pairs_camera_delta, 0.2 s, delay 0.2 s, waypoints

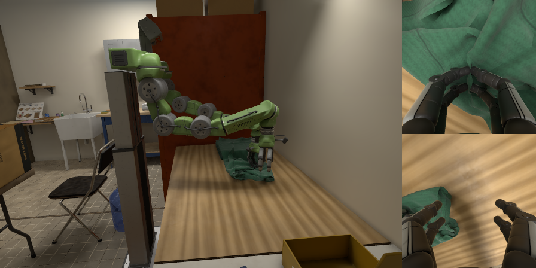R 309 142 991, 5 97 24, -39 24 -89, 99, tips 18 -58 146, 18 57 147, -18 58 147, -18 -57 146. L 330 190 1250, 4 97 25, -65 -16 75, 0, tips 18 9 145, 18 -4 143, -18 -8 145, -18 7 145. Base. Camera 533, -5 -97 -25

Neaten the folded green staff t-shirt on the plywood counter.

R: position x=+0 y=+0 z=+0 rotation rx=-0.1 ry=+0.2 rz=+0.3 grip=-1 thumb thumb_x=+0 thumb_y=+0 thumb_z=+0 index index_x=+0 index_y=+0 index_z=+0 middle middle_x=+0 middle_y=+0 middle_z=+0 ring ring_x=+0 ring_y=+0 ring_z=+0 | L: position x=+0 y=+2 z=+0 rotation rx=+0.1 ry=-0.6 rz=-0.2 grip=+19 thumb thumb_x=+0 thumb_y=+10 thumb_z=+1 index index_x=+0 index_y=-15 index_z=+3 middle middle_x=+0 middle_y=-10 middle_z=+1 ring ring_x=+0 ring_y=+11 ring_z=+2 | base forward=+0 left=+0 turn_left=-0.1
